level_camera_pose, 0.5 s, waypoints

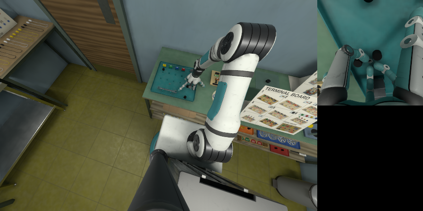R 278 807 501, 0 100 0, -16 0 99, 19, tips 0 -17 132, 111 -36 131, 10 14 132, -11 14 133, -113 -36 129. Base. Camera 818, 0 93 36, 100 0 0
R570702375500600500484500599019t500500500i500500500m500500500r500500500l500500500 B500500500

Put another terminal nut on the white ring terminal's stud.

R569704375500600500484500599020t500499501i502499498l499500500
